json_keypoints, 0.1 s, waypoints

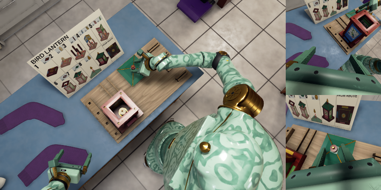R 523 -241 953, 64 19 -74, 27 -96 -1, 48. L 479 265 1097, 27 -57 -78, -90 -44 1, 110. Base. Camera 278 56 1938, 12 -19 -98, -84 -54 0
{"right": {"points": [446.3, -263.8, 1042.4, 514.0, -208.7, 953.3, 532.5, -274.2, 952.8]}, "left": {"points": [446.8, 333.4, 1190.5, 420.7, 237.0, 1097.4, 537.6, 293.9, 1096.6]}, "base": [0.0, 0.0, 0.000]}

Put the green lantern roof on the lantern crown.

{"right": {"points": [454.5, -260.2, 1024.2, 522.2, -206.1, 934.5, 540.6, -271.7, 934.7]}, "left": {"points": [445.8, 333.7, 1190.3, 420.6, 237.2, 1097.1, 537.5, 294.1, 1097.3]}, "base": [0.2, -0.2, 0.000]}
